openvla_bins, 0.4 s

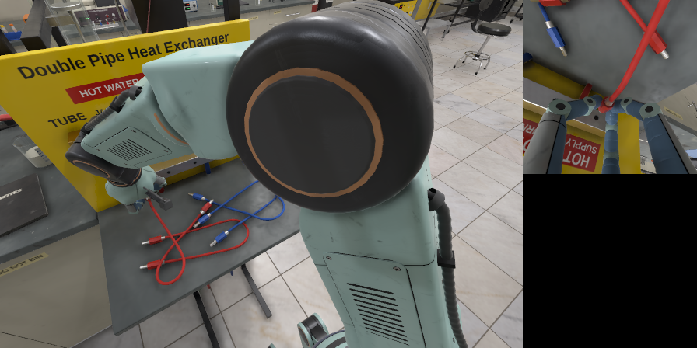R -294 54 577, -23 37 90, -85 36 -37, 7, tips 0 -20 145, 6 5 141, -4 5 143. Base. Head -31 46. Camera 1462, 0 -69 -72

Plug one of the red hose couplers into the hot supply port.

122 124 133 143 128 152 65 128 131 124 125 126 122 130 126 125 128 128 128 128 128
